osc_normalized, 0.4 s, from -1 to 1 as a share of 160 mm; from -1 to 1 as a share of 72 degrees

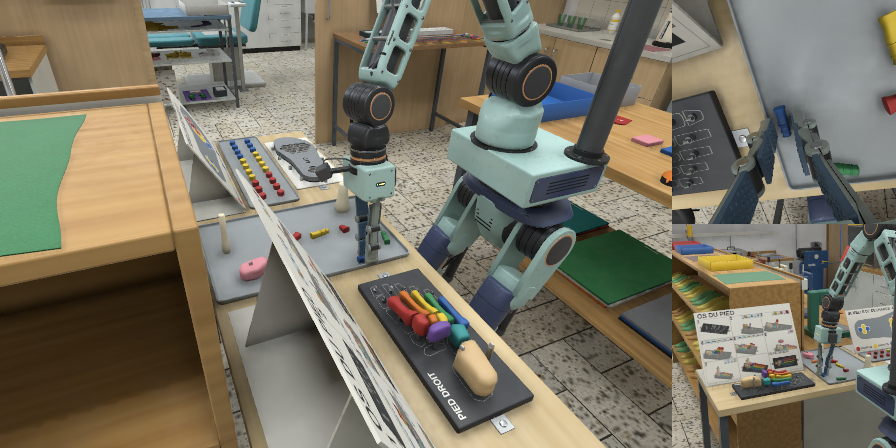R 430 111 890, 0 14 -99, 0 -99 -14, 20. Base. Camera 764 697 1389, -34 -76 -55, -92 39 3

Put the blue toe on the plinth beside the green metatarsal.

[0.000, 0.000, 0.000, 0.000, 0.000, 0.000, 1.00, 0.000, 0.000, 0.000]
